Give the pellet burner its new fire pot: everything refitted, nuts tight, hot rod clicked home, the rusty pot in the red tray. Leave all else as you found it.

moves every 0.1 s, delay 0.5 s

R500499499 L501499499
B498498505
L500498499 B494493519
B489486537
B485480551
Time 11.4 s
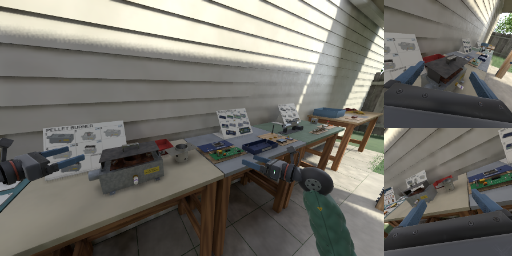C518 R567582381432507573573520565110e622685277 L390565364545507589589505454110e356668251

B483477560
B483477561
B483477559
B486481548
B490488532
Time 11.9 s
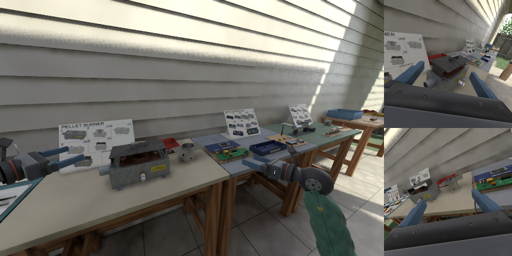C518 R567582381432507573573520565110e623685276 L390565364545507589589504454110e357668250

R500499500 B495495516
hold
hold
L500499498
hold
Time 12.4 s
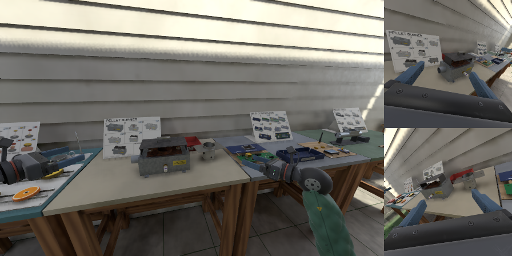C518 R567583382432507573573520565110e621685277 L389565365545507589589505454110e355668251

hold
hold
hold
hold
hold
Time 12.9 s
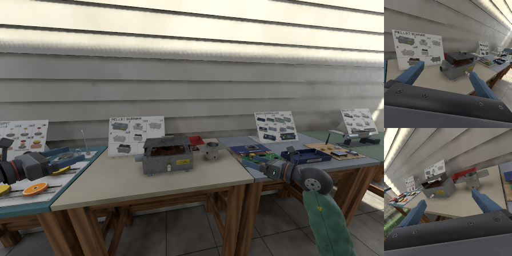C518 R567582381432507573573520565110e622685277 L390565364545507589589505454110e356668251

L505499502499499500500
L511499508498498500500
L520499516496496500500
L528500523494494501500
L534501529492492501500e507489541
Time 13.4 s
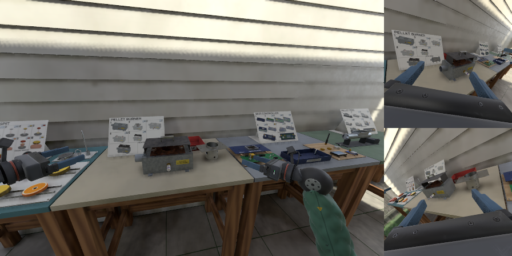C518 R567582381432507573573520565110e622685277 L390565364545507589589505454110e356668251

L537501531491491501500e512489549
L539500532491490501500e516487553
L538500532491490501500e519485554
L538501532490490501500e523484554
L537501531490490501500e526483553
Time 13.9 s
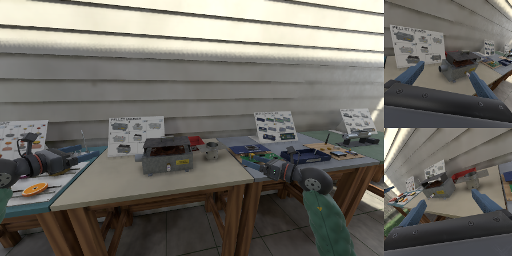C518 R567583381432507573573520565110e622685277 L401566375537516592593501462110e357664264

L538501532490490501500
L538501532489489500500
L538501531489489500500e511464545
L537501530490490501500e491449538
L535500530490490501500e488441537
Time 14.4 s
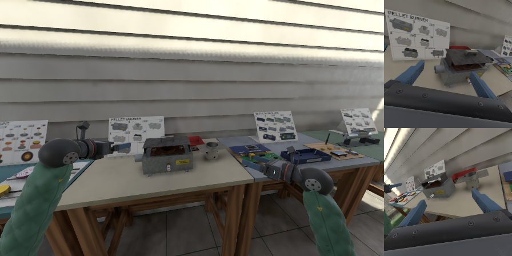C518 R567583381432507573573520565110e622685276 L422567393519533593598498480110e368655292

L537500530490491500500e494438537
L538501531491492500500e501437536
L537501530491492501500e506439534
L533500527492493500500e511444530
L530499524493494500500e513452525
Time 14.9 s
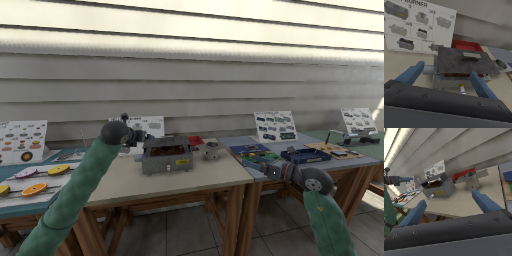C518 R567582381432507573573520565110e621685276 L442569410501550586600497501110e372633316

L520500516495496500500e512468517
L512499510497498499500e508481510
L505499504e503491504
Le503498502
L499498498500500500500
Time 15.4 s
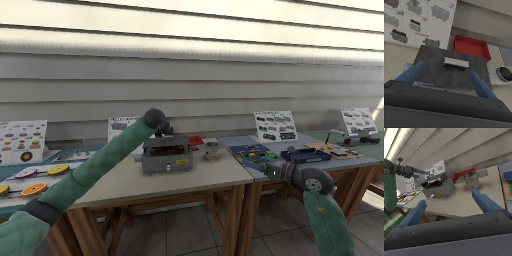C518 R567583380432507573573520565110e621685276 L461570426487563577599500517110e375602333

hold
L500499499
L499503502e500500500
L498507506e497497499
L497513511e494493498
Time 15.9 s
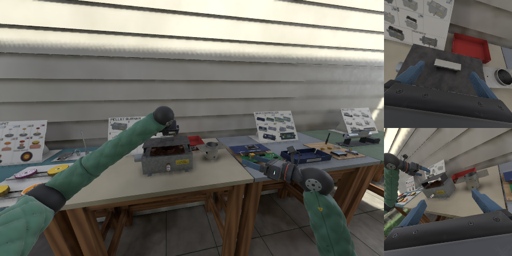C518 R567582380432507573573520565110e621685276 L465570429486565575598500519110e377596336

L497518513e496499498
L496519514
L497517513
L498511509
L498506504
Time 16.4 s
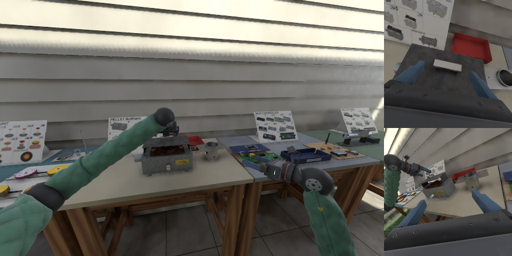C518 R567583380432507573573520565110e621685276 L465574432486565575598500519110e375594335

hold
L499499499
L499499499500500500460
hold
hold
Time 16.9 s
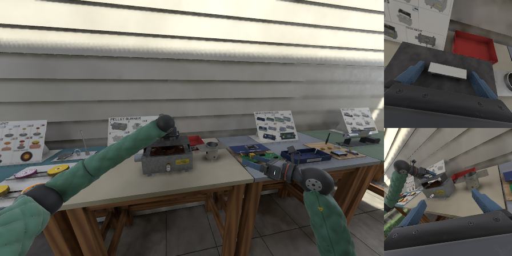C518 R567582380432507573573520565110e621685276 L463582439486565575598500519110e375596334

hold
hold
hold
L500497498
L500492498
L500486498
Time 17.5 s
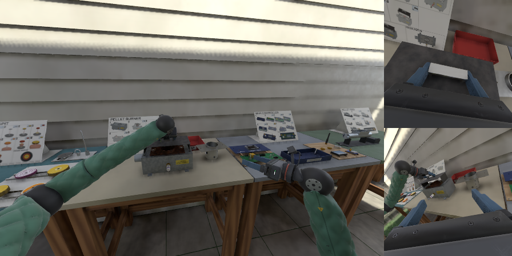C518 R567582380432507573573520565110e621685276 L463582439486565575598500519080e375596334

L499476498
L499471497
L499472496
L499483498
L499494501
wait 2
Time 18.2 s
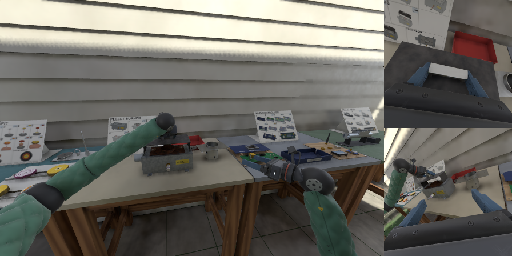C518 R567582380432507573573520565110e621684275 L463576439486565575598500519082e376592335

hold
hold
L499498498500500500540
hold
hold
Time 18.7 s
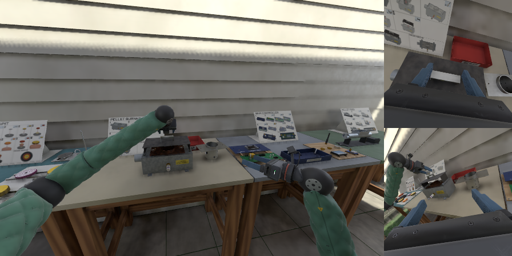C518 R567583380432507573573521565110e621685276 L463571439486565575598500519070e376590336

hold
hold
hold
L499500499
L499506499
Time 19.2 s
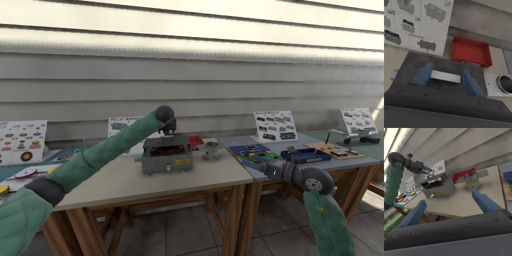C518 R567582380432507573573520565110e621685276 L463570439486565575598500519091e376589336

L499513499
L499520498
L499522498
L499516498
L499510498
hold
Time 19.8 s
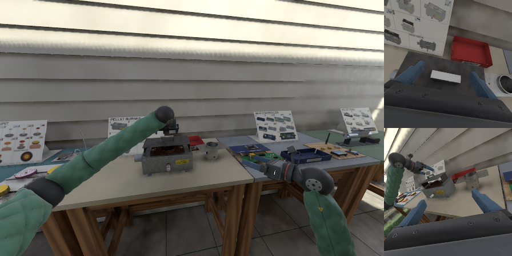C518 R567582380432507573573520565110e621685276 L463573439486565575598500519110e376591336

hold
L499498499501500500460
hold
hold
hold
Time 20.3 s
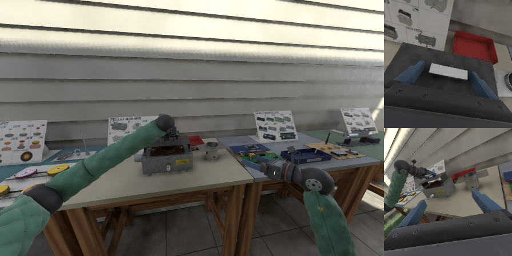C518 R567582380432507573573520565110e621685276 L463582439486565575598500519110e375596334

hold
hold
L499497498
L499493498
L499486498
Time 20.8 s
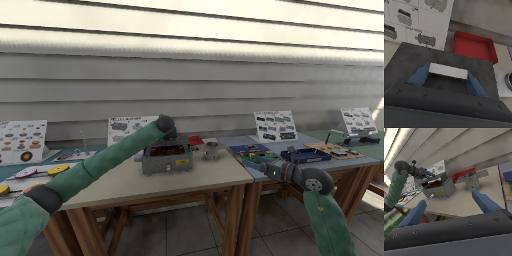C518 R567582380432507573573520565110e621685276 L463582439486564575598500519080e374596334

L500476498
L500470497
L500472496
L500478497
L500487498
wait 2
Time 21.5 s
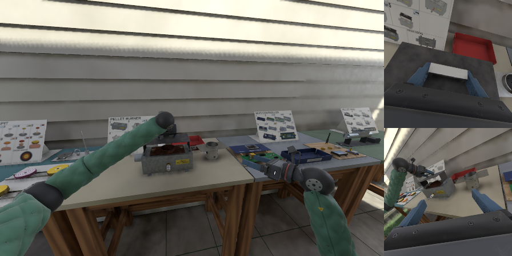C518 R567582380432507573573520565110e621684275 L463575438485565575598500519080e375592335

hold
hold
hold
L499495497
L498494496
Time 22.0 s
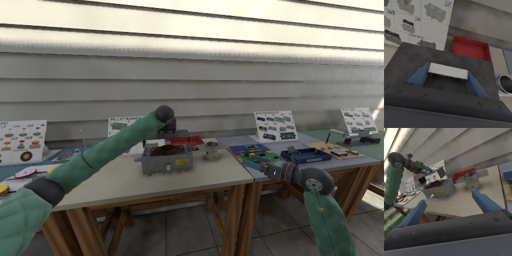C518 R567582380432507573573520565110e621685275 L463571438486565575598500519080e376589336

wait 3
L496496493
L491496487
L483495477
L475495468
L469496462
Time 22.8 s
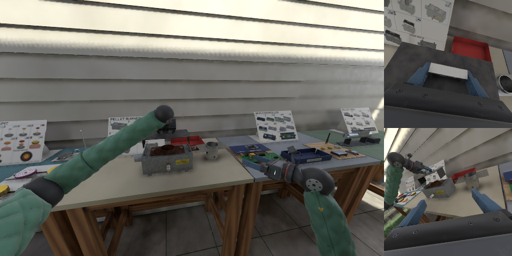C518 R567582380432507573573520565110e621685275 L463570438486565575598500519080e376589336

R498498499500500500460 L465497459
R495499503499499498460 L464497460
R490500507497499495460 L462498460
R480501514495497491460 L460500462501500500500
R470502521493495488469 L460501464
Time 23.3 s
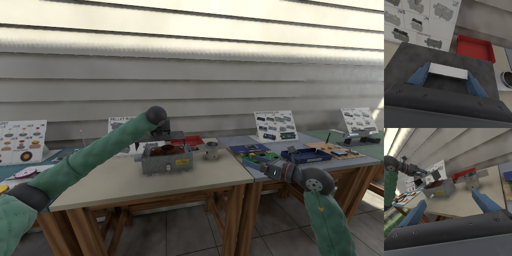C518 R567582380432507573573520565110e621685275 L453570425486565575598500519080e364592328

R463503526491494485500 L458502466
R460504528490494482500e517456563 L457503468
R461503528490494481500e509454566 L457509473
R463502527489494482500e499455565 L458514478
R464503526489493481500e482461565 L460522484
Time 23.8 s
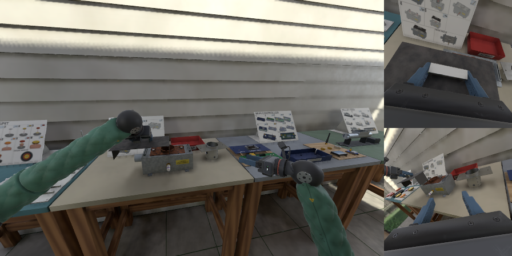C518 R558583387431520569572517567044e628677288 L433571405486564575598500518080e344595310

R464502525489493481500e474464562 L463526489
R464502525489493481500e473460559 L465529492
R465502526489493480500e470457557 L466530494
R466502526488493480500e464458553 L470532495
R466501526488493480500e458458550 L475534495
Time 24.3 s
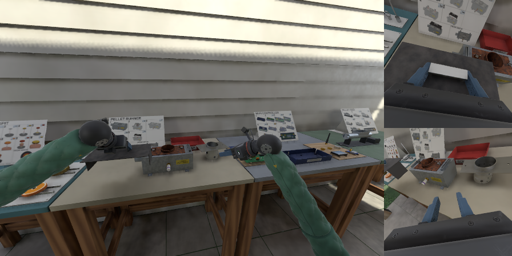C518 R538587403436556554568507573040e631654321 L411579393486564575598500518080e328598285

R464501528488492480500e453458547 L481533496
R464501528489493481500e451459541 L491528497
R464500528490493482500e456453537 L498520498
R465499527490494483500e467442533 L502510498
R468499526491495484500e473435529 L502502498500501500500
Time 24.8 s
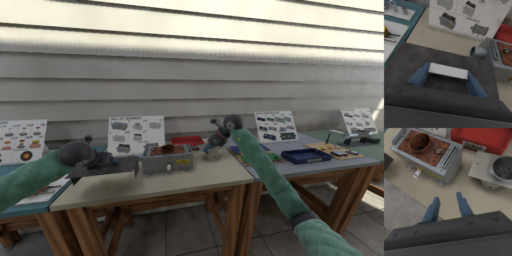C518 R519589417457585530558500581040e614631350 L395599391486564575598500518080e319602263

R470498525493495486500e472436524 L502499498
R474498522494496489500e470448518 L501501499500500500530
R482498515496497493500e475466511 L501501499
R491499508498498496500e483481506
R497499503
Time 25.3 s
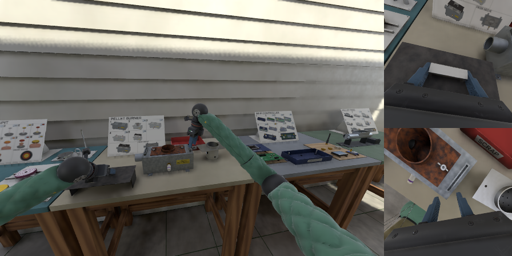C518 R500590433487599508547499588040e595602369 L392609390486564575598500518080e319605257

hold
hold
hold
hold
hold
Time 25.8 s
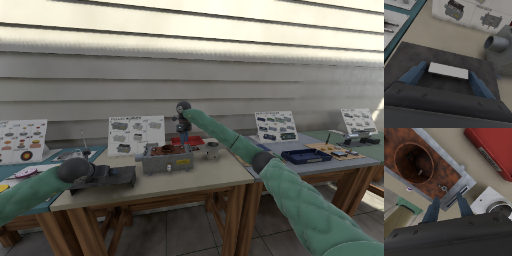C518 R491590440501600500543500590040e587585375 L392610390486564575598500518110e319605258

hold
hold
R502498498 L503498500
R503497498
hold
L502498499
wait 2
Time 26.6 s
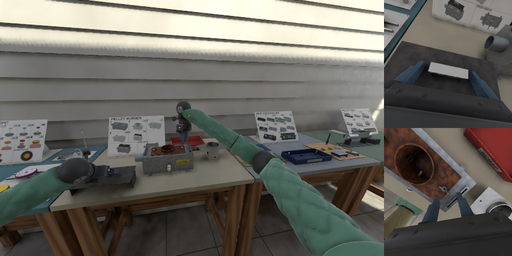C518 R491590440500600500543500590040e587585375 L392610390486564575598500518110e319605258

R501500499e496498501 L501495497
R501504499e499495501 L502490494
R501508500e500494501 L503482490
R500513500500501500500e503493500 L504474485
R500514500e501492501 L509469491500503500500
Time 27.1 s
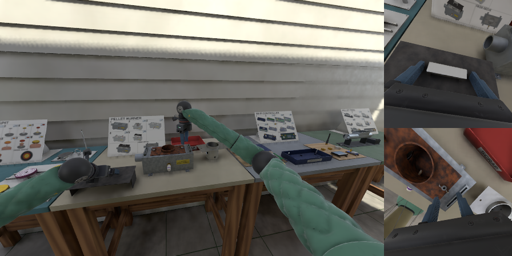C518 R491589440500600500543500590040e587585375 L393610391486564575598500518110e319605258

R501510500e501495500 L518466503500507500460
R506504503e503491500 L526470519499511500460
R513501507e508485499 L533476531499515500460
R513499512e504482500 L537483538500519500460
R507498516e495480502 L539490539500520500465
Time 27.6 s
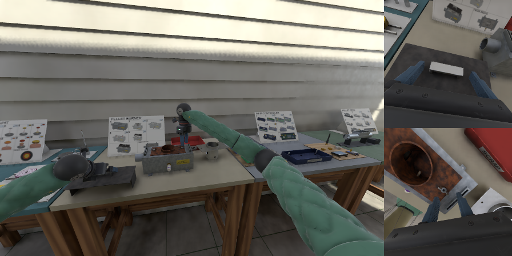C518 R491594440501600500544500590040e591581374 L394602386486564576598500518110e318601258

R496498516e483483505 L537497538500519500500
R487498516 L534502535500517500500
R481499509 L526504526500512500500
R478497502 L518502517500508499500
R482497493 L510501507501504499500
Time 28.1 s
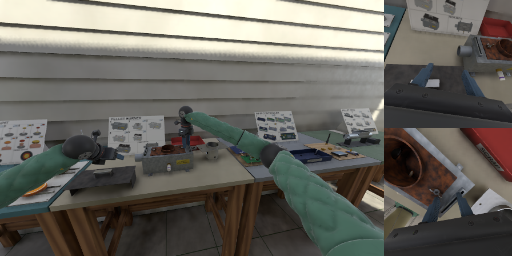C518 R494597444500600500544500590041e594573374 L409590400506565576600500491070e325601277

R488497484e490499502 L505499501501502500500
R498498480e503492499 Le504503505
R508498480e511494498
R517498484e513500498
R522498490e516504496
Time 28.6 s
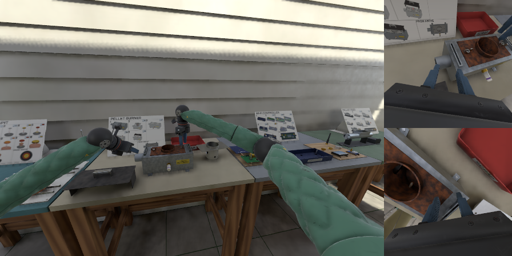C518 R486597449500600500544500590040e585569375 L423591414524566571595499468041e333604288

R522499497
R520499506
R511498513
R504498518
R495499518
